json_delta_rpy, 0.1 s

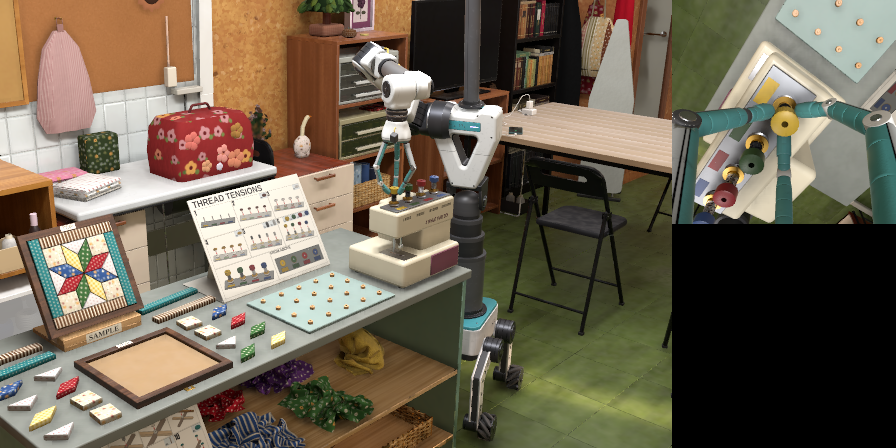R 677 -23 1041, 0 0 -100, -22 -97 0, 24, tips 0 -17 199, 16 9 199, -16 9 199. Base. Camera 2833 813 1717, -86 -41 -32, -43 90 1

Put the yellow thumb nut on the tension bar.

{"arm": {"position": {"x": 0.2, "y": -0.3, "z": -0.4}, "rotation": {"roll": -0.6, "pitch": 0.2, "yaw": 11.2}, "grip": 0.15, "thumb": {"thumb_x": 0.0, "thumb_y": -2.0, "thumb_z": 0.3}, "middle": {"middle_x": -1.2, "middle_y": 0.5, "middle_z": 0.3}}}
